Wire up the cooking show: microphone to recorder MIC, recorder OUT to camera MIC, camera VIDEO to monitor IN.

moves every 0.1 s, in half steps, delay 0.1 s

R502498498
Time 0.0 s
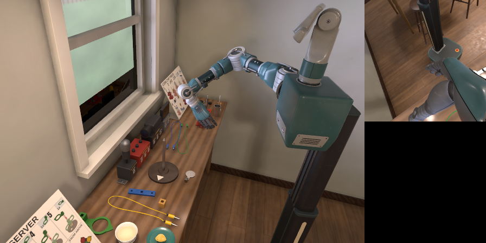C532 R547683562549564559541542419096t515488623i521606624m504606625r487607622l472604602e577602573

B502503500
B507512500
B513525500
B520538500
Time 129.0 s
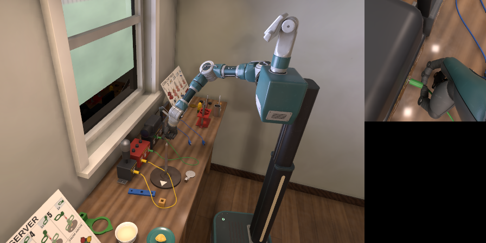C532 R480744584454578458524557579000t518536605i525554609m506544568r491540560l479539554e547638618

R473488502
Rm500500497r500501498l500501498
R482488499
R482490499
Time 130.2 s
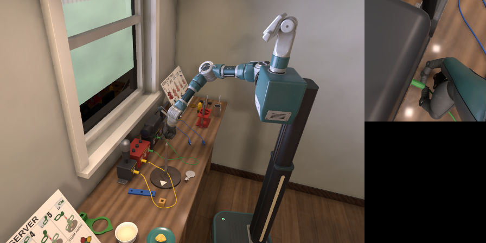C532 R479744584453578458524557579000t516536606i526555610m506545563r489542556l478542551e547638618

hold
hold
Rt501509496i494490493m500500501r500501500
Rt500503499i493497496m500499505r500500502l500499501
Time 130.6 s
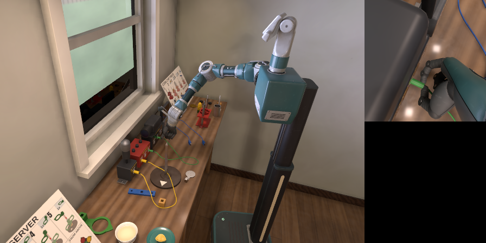C532 R479744584453578458524557579000t517536606i526555610m506545563r489542556l478542551e547638619

Rt500496500i495505498m500498508r501498507l501498504
Rt499493502i499510500m500499506r500498508l501498505
Rt499492502i499510500m500500504r500499506
R502500500t500496500i500505500m500500502
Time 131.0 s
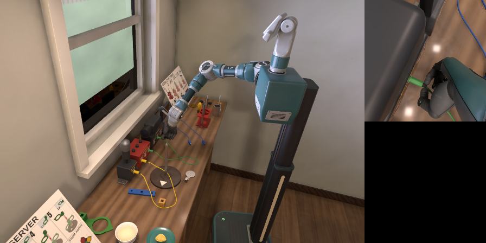C532 R480743583454578457523557579003t518534606i518560608m506543570r490540562l479540555e547638619

Ri500501500m500501504r500500502l500500502
hold
Rl500500502
Rm500500501
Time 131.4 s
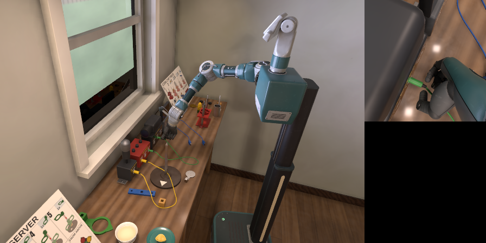C532 R480744583454578458523557579010t518530606i518565608m506544573r490540566l478540558e547638619

hold
Rl500499501
hold
R502496498e496494497
R509480506l501500500
R518460511
R526438513498496502500
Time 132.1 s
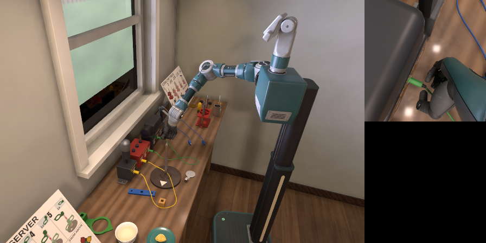C532 R480743584454578458523557579010t518530606i518564608m506544574r490540566l478539559e547636619

R530430505498490502500
R529448497496478501500
R526478488494468501500
R525500486491462503500
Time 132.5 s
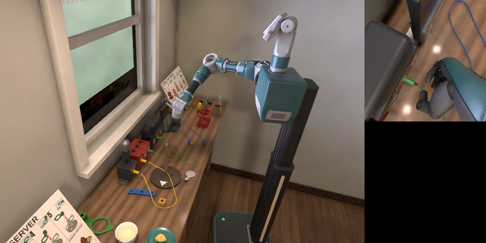C532 R485731585456577453517558579010t518530606i518564608m506544574r490540566l479539559e553628628

R523506486491460505500e530512525
R525508486491460505500e529514523
R524506488491460507500
R524504488492460509500
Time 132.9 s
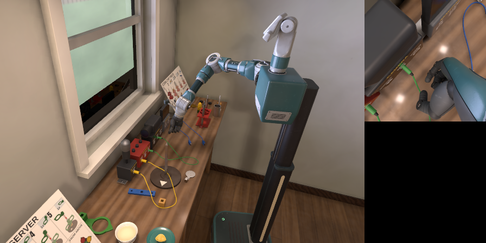C532 R490732582469573439495563577010t518530606i518564608m506544574r490540566l479539559e558630632

R524506490494462511500
R524504490494462511500
R524504492496464513500
R525502494495464515500e531512519
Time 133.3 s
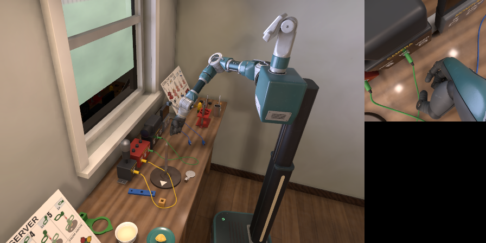C532 R495733580482568429471565570010t518530606i518564608m506544574r490540566l479539559e562630635

R527504496497464518500
R527502498499464520500
R525502498499466520500
R525504498500466522500
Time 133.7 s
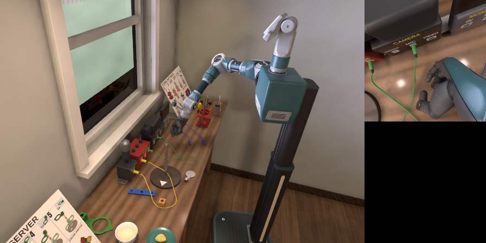C532 R500733580493565424447562558010t518530606i518564608m506544574r490540566l479539559e567632639

R524504502500468522500e528508515
R528504503502468525500
R525504506504470527500
R523504506504470527500
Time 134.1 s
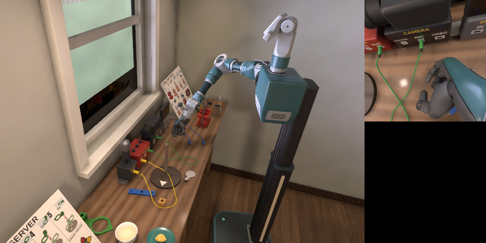C532 R505734581501565424426552544010t518530606i518564608m506544574r490540566l479539559e572633641

R523506508506472527500
R521506508507474530500
R525508510507476530500
R524506514509476532500
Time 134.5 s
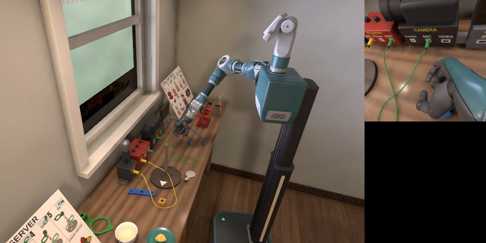C532 R509736583503569427411535529010t518530606i518564608m506544574r490540566l479539559e579637644

R522508516511478532500
R521510518513478533500
R519508517513480531500
R519508521515482531500
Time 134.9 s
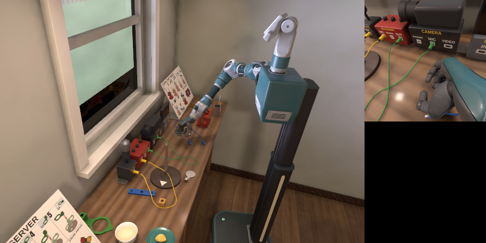C532 R514738586499574433402513515010t518530606i518564608m506544574r490540566l479539559e589643646

R519508521515482533500
R520508524517484533500e542520501
R518506523519486534500
R516506523519488532500
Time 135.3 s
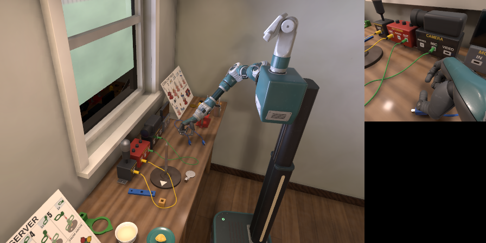C532 R517740591491580440401490502010t518530606i518564608m506544574r490540566l479539559e598648646

R515508521515488529500
R511506516512490522500
R511504510511492518500
R507502505
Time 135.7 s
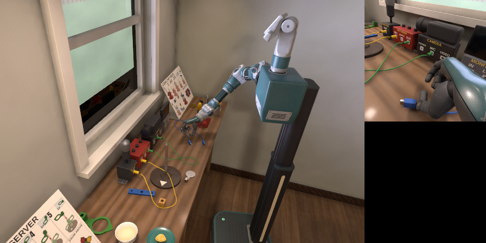C532 R519741597479583448405471492010t518530606i518564608m506544574r490540566l479539559e604650646

hold
hold
hold
hold
R504514490500494500500
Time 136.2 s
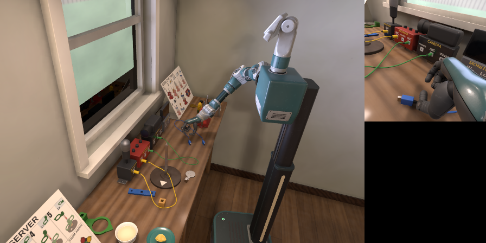C532 R520742598477584450406468490010t518530606i518564608m506544574r490540566l479539559e606651646

R507530485500488500500
R507538485500486500500
R506536487500488500500
R506532491500492500500
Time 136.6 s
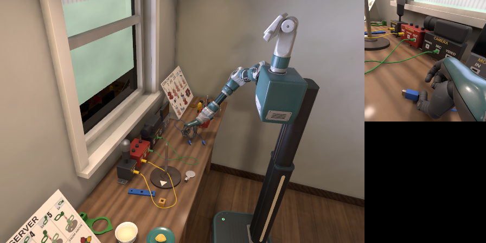C532 R521748595480583449407468483010t518530606i518564608m506544574r490540566l479539559e602653644

R505526493
R502522498500498500500e483510491
R502520498e483508493
R500512500e487504496
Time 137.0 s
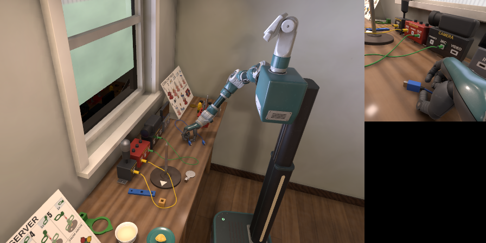C532 R521753595482583447408467480010t518529606i518564608m506544574r490540566l479539559e599657642

hold
Rt498500501
Rt497500501
Rt496500501
R501506492
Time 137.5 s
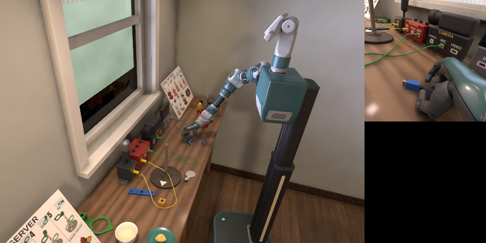C532 R521753595483584448407468480009t520530606i518564608m506544574r490540566l479539559e597656642

R502504488
R500502486t498505500i500495500
hold
Ri500495500
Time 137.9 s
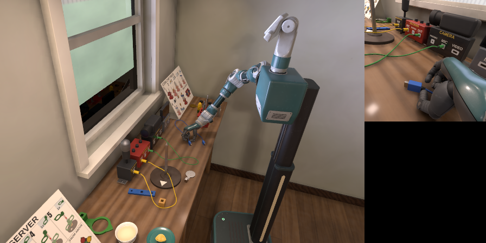C532 R521753594483584448407468480006t517532607i518562608m506544574r490540566l479539559e597656642

Rt500502500i501495500
Ri501495500
Rt500502500i501495500
Rt499502500i500495500
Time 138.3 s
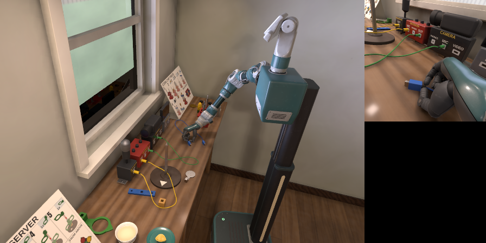C532 R521753593483583448407468480000t518535607i519556608m506544574r490540566l479539559e597657642

Rt500501500i500499500
Rt499501499i500497499m500500499r500500499
Rt500503498i501496498m500500497r500500497l500500498
hold
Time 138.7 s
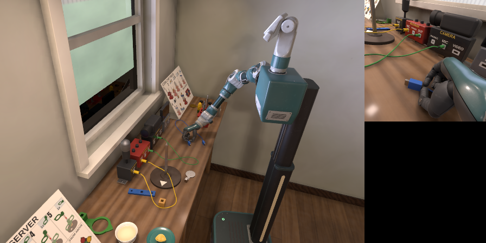C532 R521753593482583448408468480000t518536606i519553608m506544574r490540566l479539559e597657642

Rm500500497r500500497l501500497
R502496498t500502499m500500497r500500497
R502490498m500500497l500501498
R502484498r500501498
R502478498
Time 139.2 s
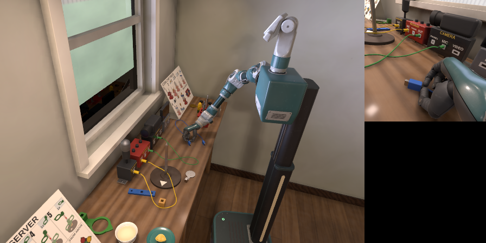C532 R521753593482583448408468480000t518536607i519553608m507544569r490540562l479539556e598657642

R502472498
R501468496
R500472498
R500484498
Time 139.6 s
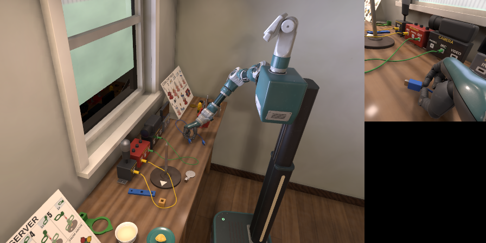C532 R521748593482583448408468480000t518536607i519553608m507544568r490541561l479540555e599653644

hold
hold
hold
R496496497495508495500
R490492498488516488500
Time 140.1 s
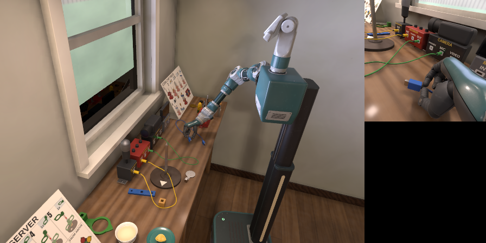C532 R521746593482583448408468480000t518536607i519553608m507544568r490541561l479540555e600652645

R484490497483522481500
R482490499481524479500
R480490499480526476500
R482490499480526476500
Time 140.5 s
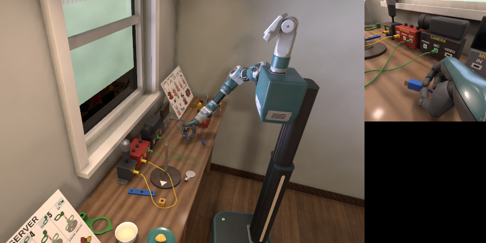C532 R518744593484579441403477496000t518536607i519553608m507544568r490541561l479540555e599652645

R482490499481526479500
R484490499481526479500
R484492499479526478500
R482490499479526478500
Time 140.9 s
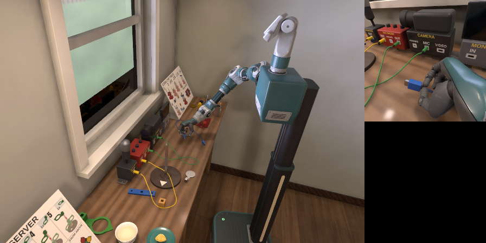C532 R514742593484573434401493516000t518536607i519553608m507544568r490541561l479540555e598651645

R482492499479526478500
R482492499479526478500
R484494497479526478500
R484494497479526478500
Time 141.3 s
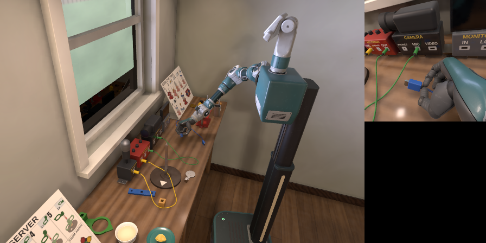C532 R510741593482565426406512533000t518536607i519553608m507544568r490541561l479540555e596651644

R484494497479526480500
R484494497479526480500
R484496497479526478500
R484496497479526478500
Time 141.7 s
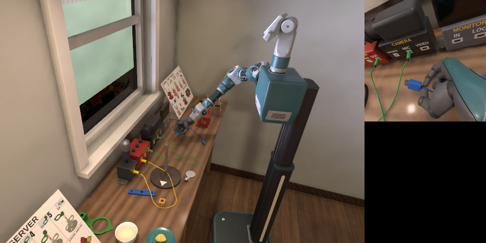C532 R506740593477556421417530546000t518536607i519553608m507544568r490541561l479540555e596652644

R486496498479528478500
R487496496479528480500
R488498496479526480500
R486500498479526480500
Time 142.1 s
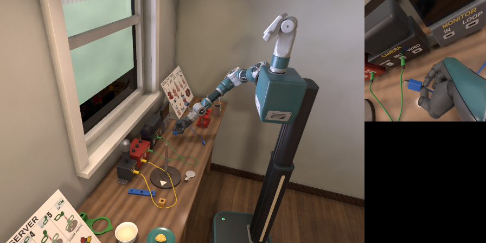C532 R502739594469548418432550554000t518536607i519553608m507544568r490541561l479540555e596655643

R486500498479526478500
R487500496479528478500
R487500496479528478500
R488502496479526478500
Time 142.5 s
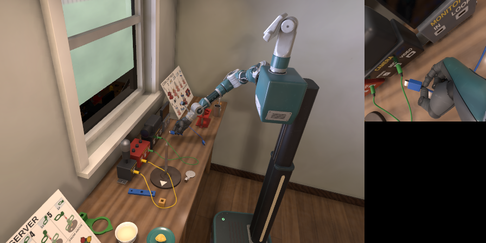C532 R499739594460540418451567556000t518536607i519553608m507544568r490541561l479540555e595657641

R488502498481526479500
R488502496481526479500
R491504494481528479500
R490504496479528478500
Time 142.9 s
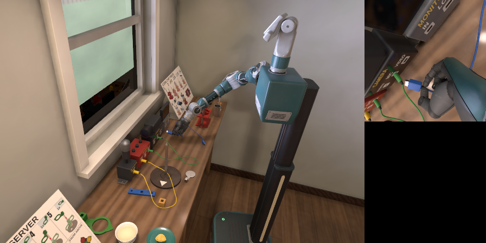C532 R496740594451536421472580553000t518536607i519553608m507544568r490541561l479540555e594659640

R490506496479526478500
R488504496479526478500
R491504492481526479500
R493504495483526479500
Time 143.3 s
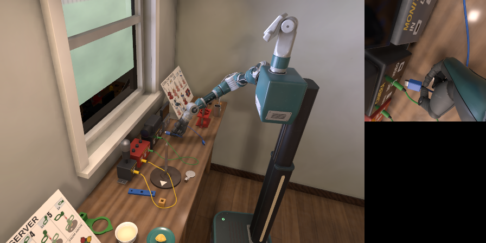C532 R493741594442533426494590544000t518536607i519553608m507544568r490541561l479540555e591661638

R495504495483524481500
R495504495487520484500
R497502495490516488500
R499500496493510493500
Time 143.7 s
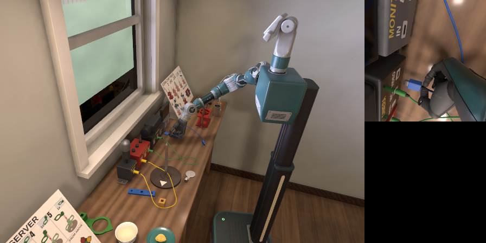C532 R491742593434533432513594532000t518536607i519553608m507544568r490541561l479540555e590662636

R500500498495506495500
hold
hold
hold
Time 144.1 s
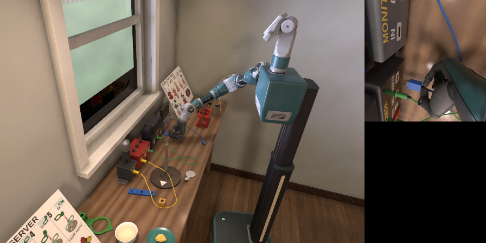C532 R490742593432533435519594528000t518536607i519553608m507544568r490541561l479540555e589663636

R493500503
R484502510498500502500
R480504511
R485504508
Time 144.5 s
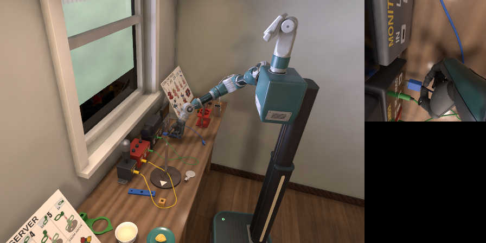C532 R488743595432532434518595527000t518536607i519553608m507544568r490541561l479540555e588663635

R487500504
R488498502
hold
hold
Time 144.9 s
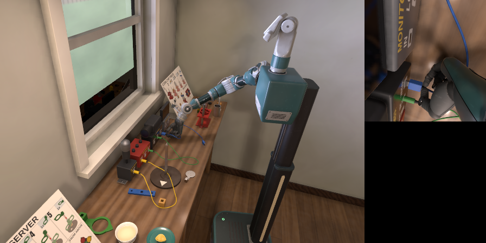C532 R486744596432532434518595527000t517536606i519553608m507544568r490541561l479540555e586665634

hold
R493494505t501504498m500500499
R486490510i500496498r500501499l500500499
R482488511m500500498r500501498
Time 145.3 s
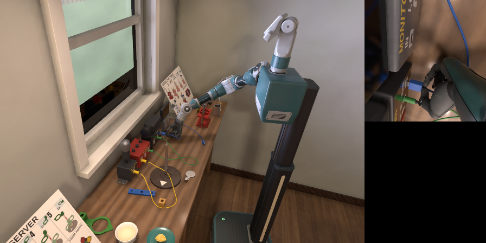C532 R485743596432532434519595527000t517536606i519553608m507544568r490541561l479540555e586665633

R478488510t501504498m500501498l500501498
R472488508m500501498r500501498
R470490507
Rm500500499
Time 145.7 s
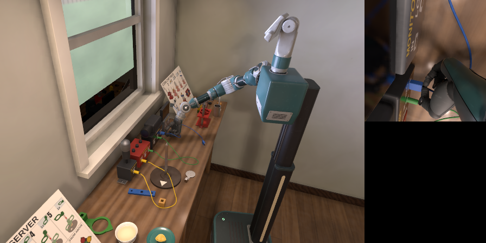C532 R484743597432532434519594527000t517537606i519554608m507545566r490542558l478541553e584665633

R474490508
R475492506m500500499
hold
R475492504
R475494504
R486494502
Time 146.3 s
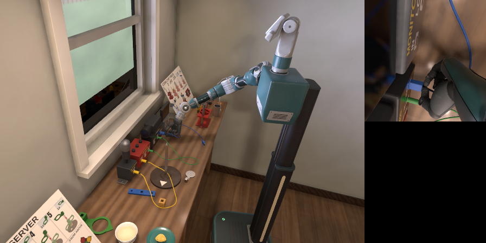C532 R484743597432532434519594527000t517537605i519554608m507545564r490543558l478541553e584665632

R498496500
R504498499
R507498495
R507498495
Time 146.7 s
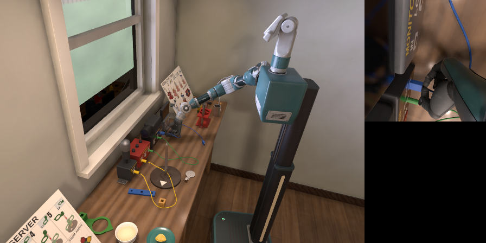C532 R484743597432532434518595527000t517536606i519553608m507545564r490543558l478541553e585665633

hold
Rt501503499i501496498m500500501
Ri501497498m500500502r500499501l501500501
Rt500503499i501496498
Rt500502499i501498498m500499502r500499502
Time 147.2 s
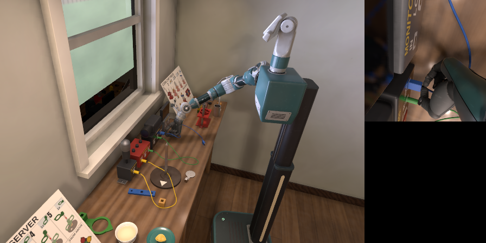C532 R484743597432532434518595527000t518536606i519553609m507545565r490542558l478541553e585665634

Rt499498500i499503499m500499504l500500502
Rt500495500i499509499m500500506r500500504l501498505
Rt499493502i498510500m500500506r500500504l500498505
Rt500494501m500500505
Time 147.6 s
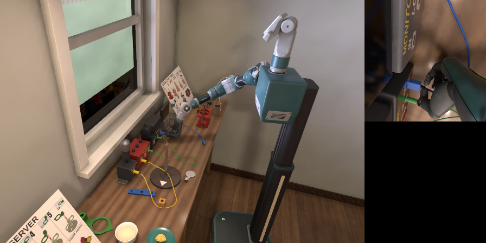C532 R485743597432532434518595527003t518534606i519559607m507544571r490541562l479540557e585665634

Rt499498500m500500502r500500502l500500502
Rt500500499i500501500r500500502
hold
Rr500499501
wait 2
R515486509
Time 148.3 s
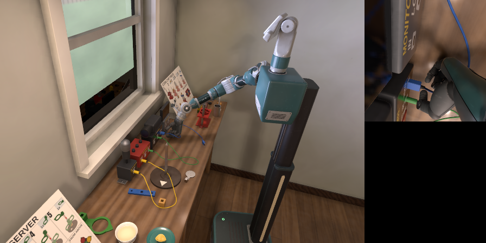C532 R485743597432532434518595527008t518530606i518564608m507544574r490540566l479539560e586665634

R527472519
R536450524504496503500
R537438518507492505500
R532448514514484511500
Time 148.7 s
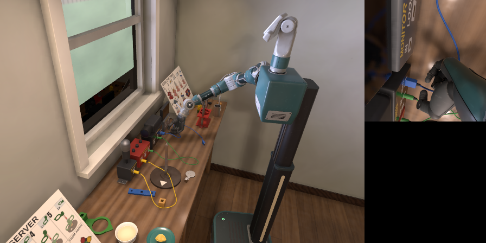C532 R490736601432532434517594528008t518530606i518564608m507544574r490540566l479539560e590660638

R527468509520478515500
R523484506523474518500
R522488504523474520500
R522490502523472518500
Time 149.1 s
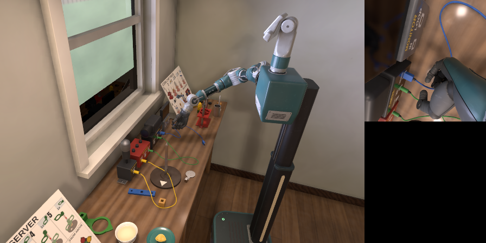C532 R495730603439535429502591542008t518530606i518564608m507544574r490540566l479539560e595653643

R524492500523472518500
R525494498523472518500
R527496494521472518500
R526496492521470518500
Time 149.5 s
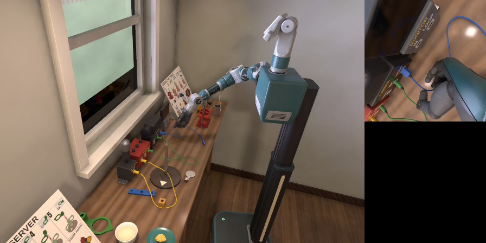C532 R500729603449540424482582555008t518530606i518564608m507544574r490540566l479539560e599650645

R528496491522470516500
R528498489520470515500
R529500487519470517500
R531502485517470517500
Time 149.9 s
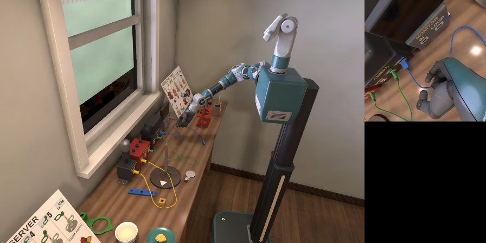C532 R505729602461546420461570559008t518530606i518564608m507544574r490540566l479539560e602648647

R531504483517470517500
R532504481517470517500
R531506483519470519500
R533506483517470519500
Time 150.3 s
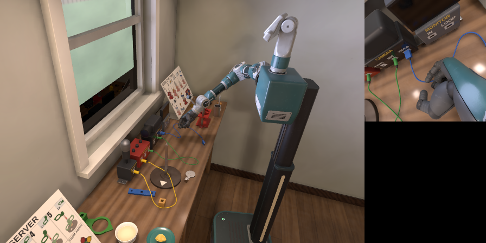C532 R511731599472552419441557557008t518530606i518564608m507544574r490540566l479539560e604646648

R534508481517470519500
R534508481517470521500
R535510484517470521500
R535510486517470521500
